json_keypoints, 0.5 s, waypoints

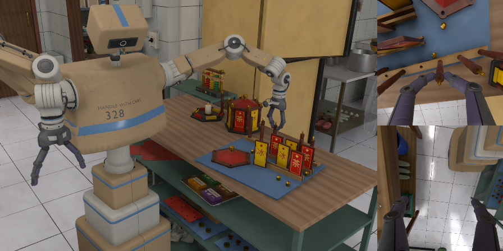R 289 -372 243, 0 0 -100, 0 100 0, 126, tips 0 -74 146, 0 74 147. L 342 647 127, 0 0 -100, -98 19 0, 14, tips 0 15 146, 0 -16 147. Base. Camera 1245 -744 790, -68 63 -38, 68 74 1
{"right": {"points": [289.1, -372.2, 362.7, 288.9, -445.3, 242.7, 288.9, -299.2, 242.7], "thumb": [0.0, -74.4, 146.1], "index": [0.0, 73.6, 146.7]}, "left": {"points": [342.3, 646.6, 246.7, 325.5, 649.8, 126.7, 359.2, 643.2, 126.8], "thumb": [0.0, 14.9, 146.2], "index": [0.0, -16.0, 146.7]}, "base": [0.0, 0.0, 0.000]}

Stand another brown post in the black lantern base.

{"right": {"points": [289.1, -372.2, 362.7, 289.0, -445.2, 242.7, 289.0, -299.1, 242.8]}, "left": {"points": [342.5, 646.6, 264.9, 332.6, 648.5, 144.9, 352.4, 644.6, 144.9], "thumb": [0.0, -2.3, 138.4], "index": [0.0, 8.2, 134.9]}, "base": [0.0, 0.1, 0.000]}
